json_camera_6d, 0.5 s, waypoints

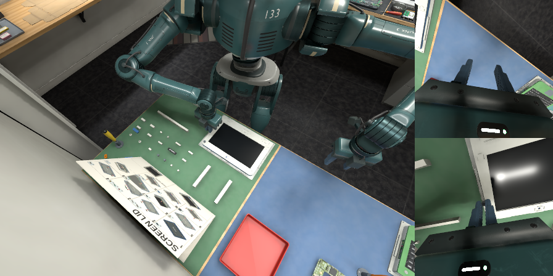R 7 -42 879, 4 47 88, 80 51 -31, 8. L 438 86 648, 4 47 88, 96 24 -18, 50. Base. Camera 802, -4 -47 -88
{"right": {"position": [0.007, -0.042, 0.879], "rotation": [0.600, -0.717, 0.356, 0.799, 0.513, -0.313], "gripper": 0.008}, "left": {"position": [0.438, 0.086, 0.648], "rotation": [0.291, -0.848, 0.443, 0.956, 0.236, -0.176], "gripper": 0.050}, "base": [0.000, 0.000, 0.000]}

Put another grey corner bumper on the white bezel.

{"right": {"position": [0.065, -0.089, 0.910], "rotation": [0.603, -0.714, 0.356, 0.796, 0.514, -0.320], "gripper": 0.001}, "left": {"position": [0.438, 0.085, 0.647], "rotation": [0.290, -0.848, 0.444, 0.956, 0.236, -0.176], "gripper": 0.050}, "base": [0.000, 0.000, 0.000]}
